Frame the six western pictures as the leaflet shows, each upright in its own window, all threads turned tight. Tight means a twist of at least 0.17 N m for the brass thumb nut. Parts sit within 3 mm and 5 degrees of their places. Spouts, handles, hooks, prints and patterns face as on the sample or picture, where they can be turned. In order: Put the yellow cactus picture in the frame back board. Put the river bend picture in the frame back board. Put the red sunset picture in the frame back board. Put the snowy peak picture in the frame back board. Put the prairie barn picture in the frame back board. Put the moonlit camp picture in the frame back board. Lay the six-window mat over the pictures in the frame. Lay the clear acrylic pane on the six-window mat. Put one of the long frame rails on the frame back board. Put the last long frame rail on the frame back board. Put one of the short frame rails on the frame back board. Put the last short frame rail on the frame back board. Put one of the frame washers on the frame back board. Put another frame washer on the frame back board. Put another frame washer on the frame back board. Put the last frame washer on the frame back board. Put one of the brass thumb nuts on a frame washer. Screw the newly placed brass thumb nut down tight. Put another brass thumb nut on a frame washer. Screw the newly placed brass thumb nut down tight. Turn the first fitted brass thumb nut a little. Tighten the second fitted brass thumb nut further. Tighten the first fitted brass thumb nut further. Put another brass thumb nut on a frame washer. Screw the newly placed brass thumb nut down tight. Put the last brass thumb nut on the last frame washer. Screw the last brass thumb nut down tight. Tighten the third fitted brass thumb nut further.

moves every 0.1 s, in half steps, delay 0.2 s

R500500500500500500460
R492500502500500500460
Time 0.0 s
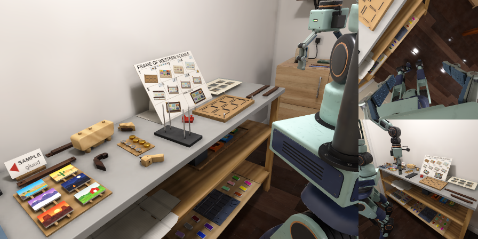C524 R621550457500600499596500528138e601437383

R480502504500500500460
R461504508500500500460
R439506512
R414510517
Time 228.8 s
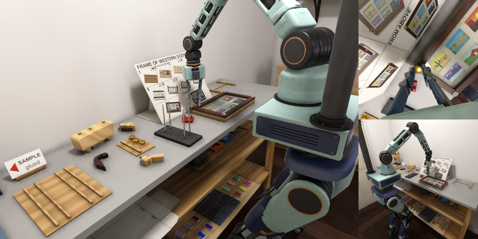C524 R516602527500600499600500496024e557469483

R498498502502616500500
R498498502502618498500
R500498502500618498500
R500498502500620500500
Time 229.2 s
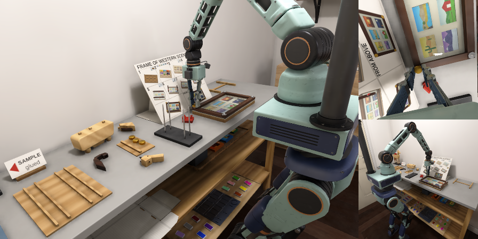C524 R516602528500600499568499427024e551468479

R500498500502614498500e469504477
R500498500502606498500
R500498500500582500510
R500498500500514500509
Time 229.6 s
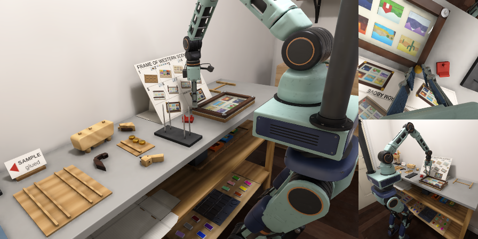C524 R516602528501600499477499403024e542469473

R500500500500444500500
R502502500500404500500
R502500500500388500500
R500500498500382500500
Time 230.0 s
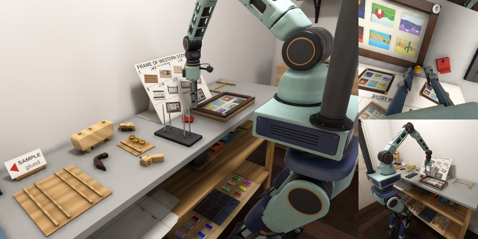C524 R516602528500600499492499400033e542469473

R500500498500384500500
R502500500500384500500
R502500500500382500500e540500529
R500500500500382500500
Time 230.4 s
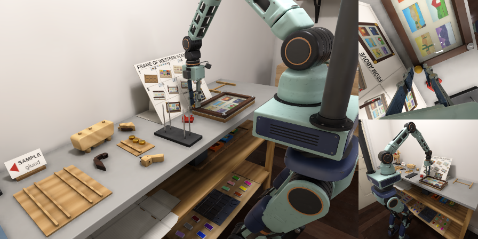C524 R516602528501600499572499430033e549469477

R500500502500382500500
R500500500498382500500
R500500500498382500500
R500500500500384500500
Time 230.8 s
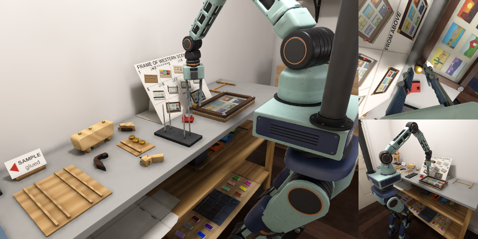C524 R516602528501600500599499513033e557469483

R500500500500384500500
R500500500500382500500
R500502500500380500500e540518529
R500502500498384500500
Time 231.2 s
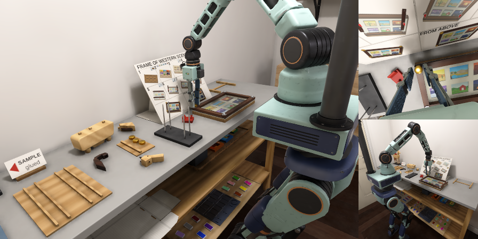C524 R516602528501600500552500585033e564471488

R500500500498382500500
R500500500500382500500
R500500500500382500500
R500500500500382500500
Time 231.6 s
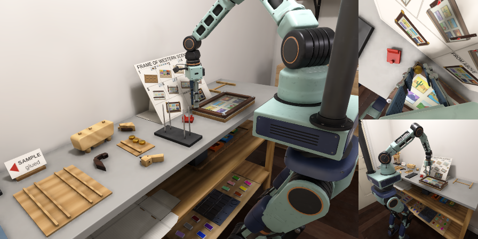C524 R515602528501600499466501594033e572475494

R500500500500384500500
R500500500500380500500e535530524
R500500500500384500500
R500500500498396500500
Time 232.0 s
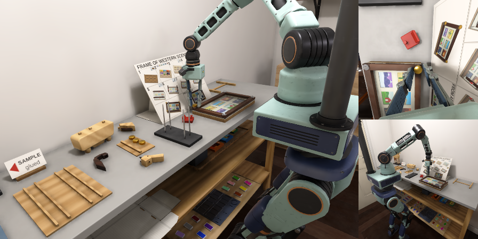C524 R515602528501600500402501521033e580481500

R500500498498418500467
R500502500500486500500
R500502500500556502500
R498500498500598500500e481478485
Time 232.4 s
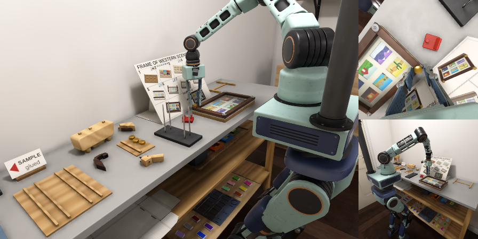C524 R515602528501600499406500466030e584485502

R498500500500614500500
R498500498500616500500
R498500498500620500500
R498500498500620500500
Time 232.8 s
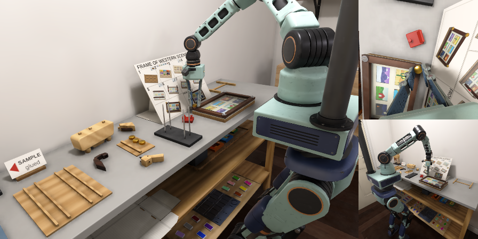C524 R516602528500600499407500537023e580481499

R498500498500618500500e470480479
R498500498500616500500
R498500500500618500500
R496500501500618498500
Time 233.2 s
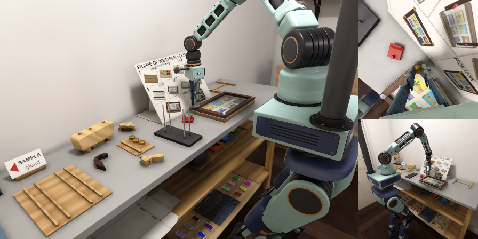C524 R516602528500600499471501596023e574475495

R496500501500618498500
R496500501500620500500
R498500500502618500500e472488479
R498500500502618500500
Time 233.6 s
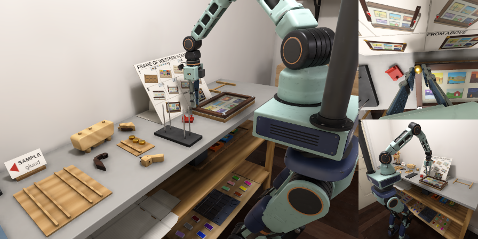C524 R516602528501600499557501582023e565472489

R498500500500616500500
R498500500500616500500
R498500500502616500500
R498500500502616500500
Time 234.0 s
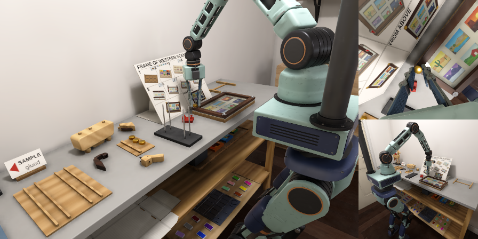C524 R516602528501600499600500506023e559469485

R498500500500618500500
R498500500500620500500
R498500500500618500500
R498500500500620498500e467502476
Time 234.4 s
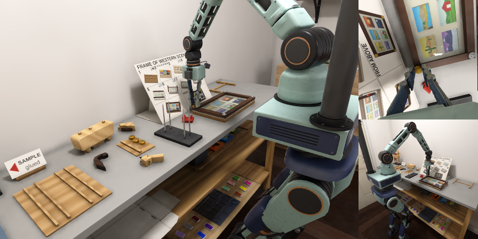C524 R516602528500600499560499420023e549469478

R500500500500612498500
R502500500500458500500
hold
hold
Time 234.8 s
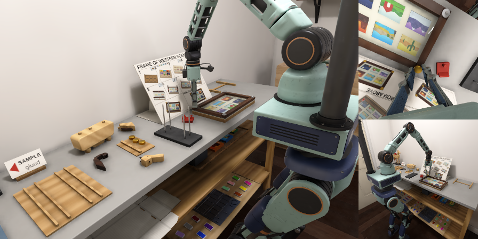C524 R516602528501600499501499400024e544469474

hold
R500500500500500500500
R500500500500512500500
R500500500500534500500
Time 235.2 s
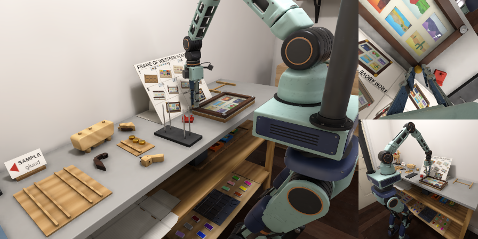C524 R516602528500600499536499407023e547469476

R500500500500554500500
R500500500500568500500
R502500502500572500500
R500500500500562500500
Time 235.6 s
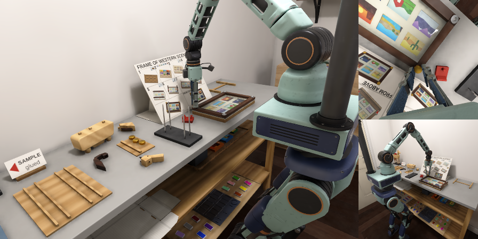C524 R516602528500600499508499400025e545469475

R500500500500546500510
R500500500500522500510
hold
hold
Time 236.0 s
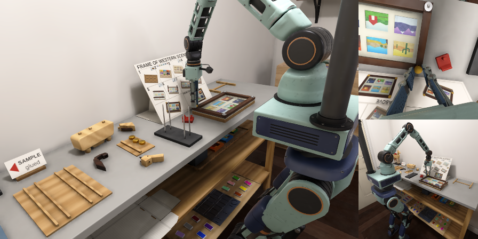C524 R516602528500600499468499405031e541469472

R500494500
R500482500
R493474497500494500500
R481470487500482500500
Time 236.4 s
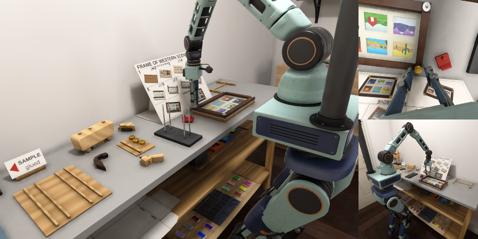C524 R516602528500600499467499406034e541469472

R465472474500468500500
R448478461500454500500
R433482450500440500500
R424482441500430498500
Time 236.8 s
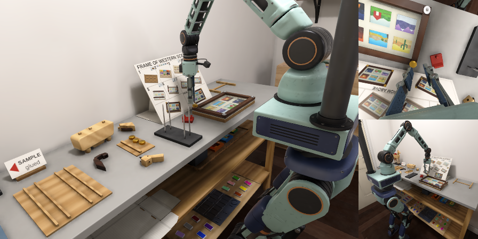C524 R509595522499600499490499401034e541465467

R414484433500420500500
R404490425500412500500
R401494421500410500500
R399502420500408500500
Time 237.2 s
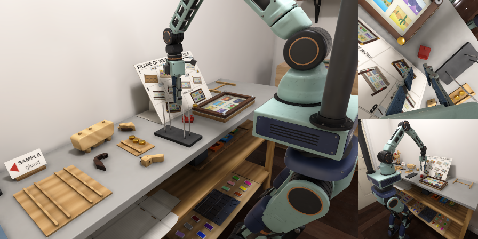C524 R493592511500600499540499408034e539465463

R405508416500408502500
R413516409500410502500e472524491
R426522400500410502500
R450528398500416500500
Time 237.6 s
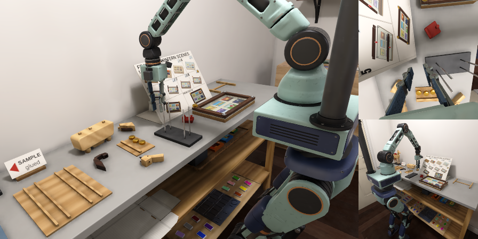C524 R469593490501600500593499464034e530469458

R468528398500424500500
R483528410498436500500
R490526425498446502500
R491522441500456502500
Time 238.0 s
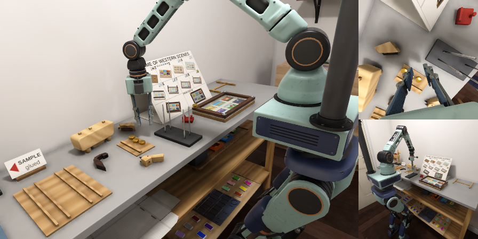C524 R461598471501600500599498516034e526472454

R493516454500468500500
R494510471498480500500
R497506484498490500500
R499502496500496500500
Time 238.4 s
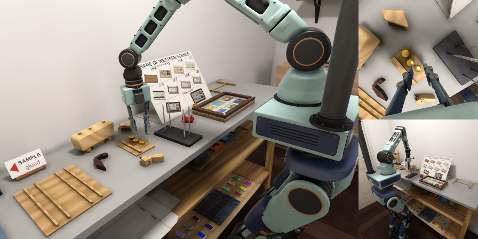C524 R459603458501600500589499545034e524473451

hold
hold
R500506500
R500514498
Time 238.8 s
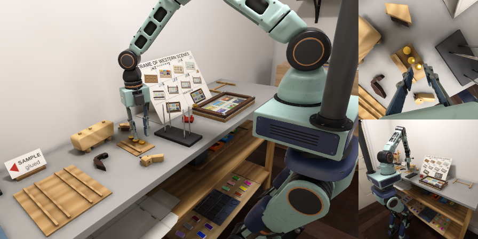C524 R459603457501600500588499548034e523474451

R500524498
R500528500
R502526500
R502518500
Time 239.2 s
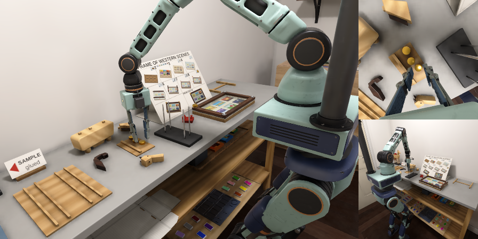C524 R459607457501600500588499548034e522475451

R500508500
hold
hold
R500500500500500500466
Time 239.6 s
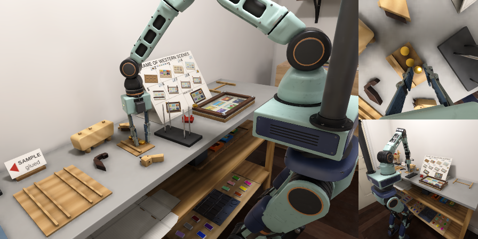C524 R459610457501600500588499548034e520477451

hold
hold
hold
hold
hold
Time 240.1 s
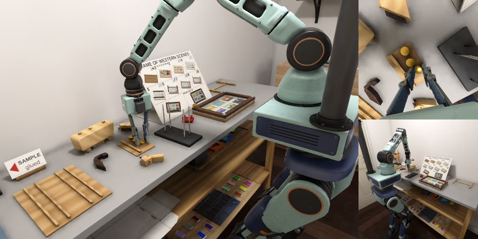C524 R459610457501600500588499548024e520478451

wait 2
R500488500
R500474502500498500500
R502458512500488500500
R507450525500476500500
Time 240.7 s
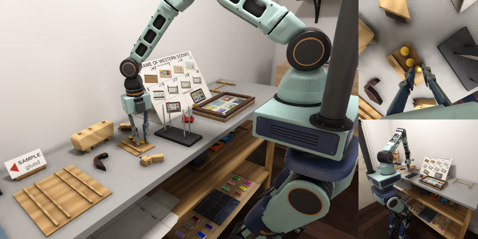C524 R459608457501600500588499548023e521476451

R513446544500462498500
R517444558498448498500
R524438571498434500500
R533430577500424500500
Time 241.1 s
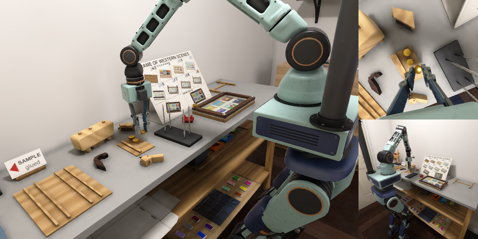C524 R461598464501600500575499566023e529470457

R543420575500416500500e570468548
R553418573500410500500e578468544
R564434569500408500500e576470536
R573458561500406498500e572476533
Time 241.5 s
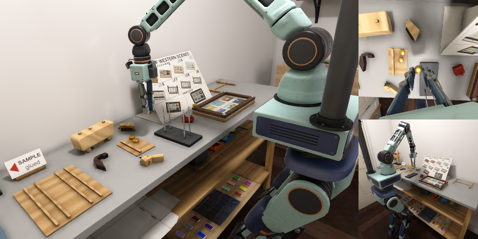C524 R468584478500600499533500594023e540465465

R582492554502404498500e570484534
R590524544500408500500
R599542536500408500500
R607548528500408498500
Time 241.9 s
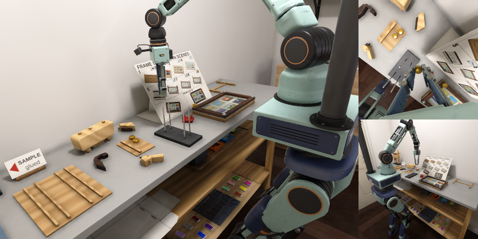C524 R486575493500600500455500589023e560459474

R616546521500408498500
R623542513500410500500
R625538505500414500500e588496514
R620536499500420498500
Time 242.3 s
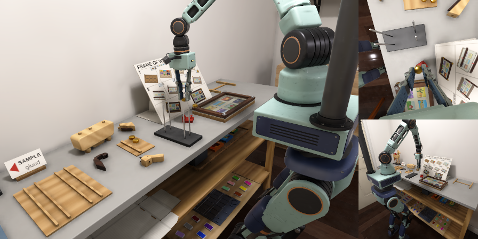C524 R510585499500600500409500540023e577458480

R609534495500430498500
R598534491500440500500
R582532492500452500500
R566526493500462498500
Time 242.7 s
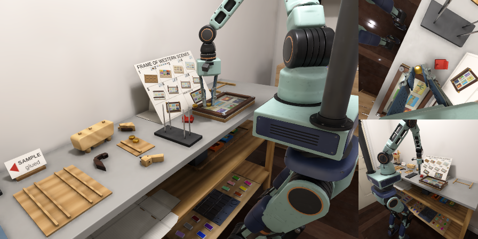C524 R535593498500600500401500485023e593458480

R544518496500474498500
R528512497500484498500
hold
hold
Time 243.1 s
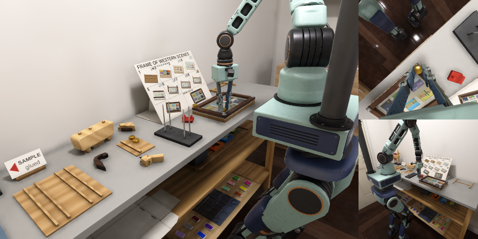C524 R548598497500600499408500460023e599459481

R500500500500500500500
hold
hold
R497502507
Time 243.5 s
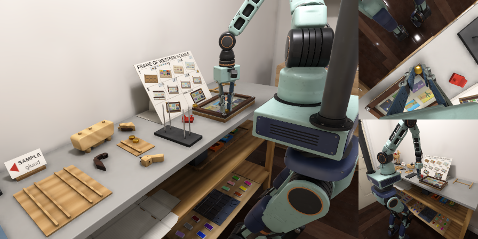C524 R548598497500600499409500458023e600459481

R494504511
R492504514
R494502513
R498502509
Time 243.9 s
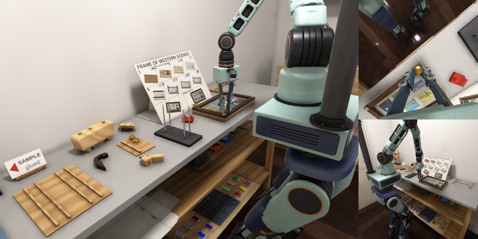C524 R547599499500600499409500458023e599460482

R498504502
R498506500
R500508500
R500508500
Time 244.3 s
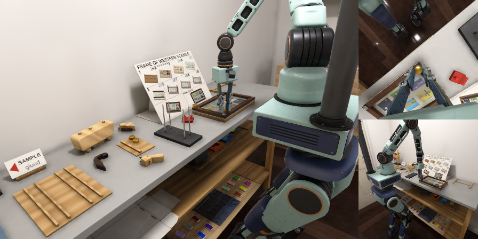C524 R547600500500600499409500458023e599461484

R500506500
hold
hold
R500502500500538500500
R500502500500578500500
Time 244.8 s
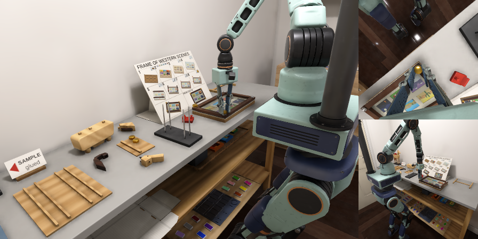C524 R547601500500600499409500458023e598462484

R500502500500600500500
R500502500500612500500
R500502500500616500500e462484481
R500502500500618498500
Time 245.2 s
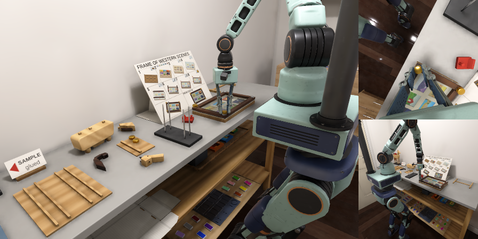C524 R547601500500600499400500506023e594459482

R500502500500618498500
R500502500500618500500
R500502500500620500500
R500502500500618498500
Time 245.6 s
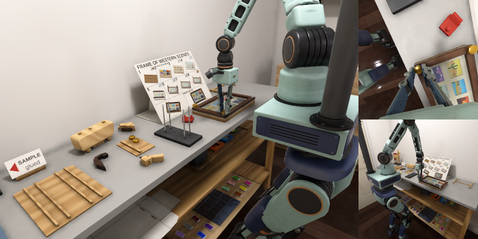C524 R547601500500600499441501581023e585455477

R500502500500616498500
R500502500500620498500
R500502500500618500500
R500502500500618500500
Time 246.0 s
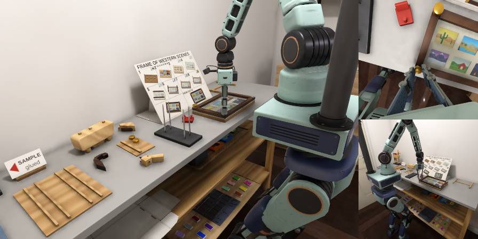C524 R547601500500600499527501596023e577453473

R500502500500618500500
R500502500500618500500e473500487
R500502500500616500500
R500502500500616500500
